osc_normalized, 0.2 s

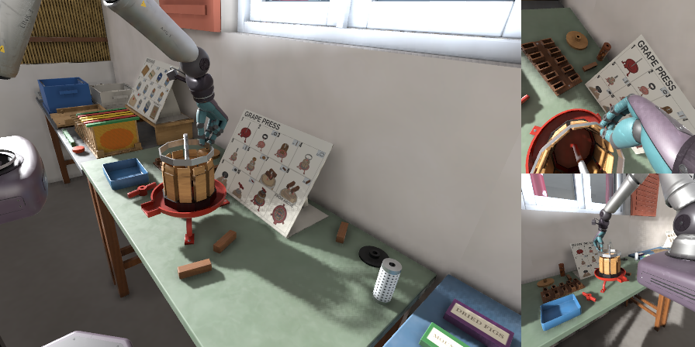R 561 43 229, -30 -11 -95, 89 32 -32, 0, tips 15 39 124, 23 53 125, 6 53 125, -10 43 56, -22 42 51. Base. Camera 160 -728 569, 56 69 -46, 79 -61 5

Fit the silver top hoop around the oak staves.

[0.001, -0.003, -0.019, 0.000, 0.000, 0.000, 1.00, 0.000, 0.000, 0.000, 0.000, 0.000, 0.000, 0.000, 0.000, 0.000, 0.000, 0.000, 0.000, 0.000, 0.000, 0.000, 0.000, 0.000, 0.000]
